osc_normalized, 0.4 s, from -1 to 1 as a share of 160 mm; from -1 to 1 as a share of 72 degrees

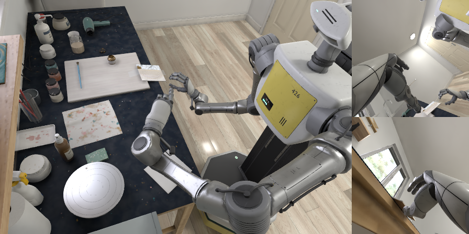R 331 -566 -6, 80 -59 -1, 1 0 100, 45, tips 14 21 134, 25 81 135, 7 82 135, -11 82 131. L 517 -158 272, -35 -78 -53, 42 38 -83, 73, tips 9 10 133, 16 -111 135, 6 -47 80, -11 -43 72. Camera 744 410 927, -28 -58 -76, -94 34 9

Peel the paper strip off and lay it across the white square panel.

[0.000, 0.000, 0.000, 0.000, 0.000, 0.000, 0.14, 0.000, 0.000, 0.000, 0.000, 0.000, 0.000, 0.000, 0.000, 0.000, 0.000, 0.000, 0.000, 0.347, 0.048, -0.051, -0.045, 0.192, 0.133, -0.40, 0.000, 0.000, 0.000, 0.000, 0.000, 0.000, 0.000, 0.000, 0.000, 0.000, 0.000, 0.000]
